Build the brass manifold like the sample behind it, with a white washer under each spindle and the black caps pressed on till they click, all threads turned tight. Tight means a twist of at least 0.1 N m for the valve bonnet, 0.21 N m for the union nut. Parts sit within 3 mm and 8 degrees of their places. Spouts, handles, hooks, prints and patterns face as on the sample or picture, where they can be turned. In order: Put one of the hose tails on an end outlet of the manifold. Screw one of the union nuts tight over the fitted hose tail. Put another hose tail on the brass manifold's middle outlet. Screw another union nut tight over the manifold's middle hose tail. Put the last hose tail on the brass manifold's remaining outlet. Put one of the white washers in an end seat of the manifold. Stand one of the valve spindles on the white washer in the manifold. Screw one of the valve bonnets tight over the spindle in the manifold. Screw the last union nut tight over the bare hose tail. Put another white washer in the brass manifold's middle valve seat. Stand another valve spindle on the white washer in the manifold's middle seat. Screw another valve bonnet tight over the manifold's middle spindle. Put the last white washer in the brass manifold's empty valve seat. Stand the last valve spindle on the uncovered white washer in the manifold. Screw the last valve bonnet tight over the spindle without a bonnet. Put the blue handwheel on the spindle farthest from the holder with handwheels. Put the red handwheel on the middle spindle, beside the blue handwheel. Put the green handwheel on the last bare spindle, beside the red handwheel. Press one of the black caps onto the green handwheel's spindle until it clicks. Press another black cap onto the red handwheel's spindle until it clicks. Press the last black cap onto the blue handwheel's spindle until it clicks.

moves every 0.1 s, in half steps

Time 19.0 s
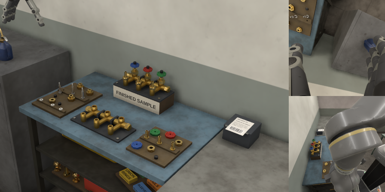C529 R359643693500600500405500532152t500408676i530590678m500590678r470590678e350528606

hold
B500500498
B499500494
B498500489
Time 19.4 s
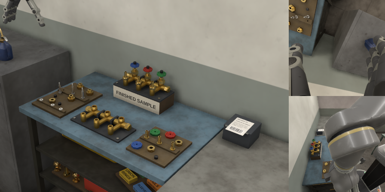C529 R360643693500600500406500533152t500408676i530590678m500590678r470590678e351528606

B497500483
B496500477
B495500471
R503500499 B494500466
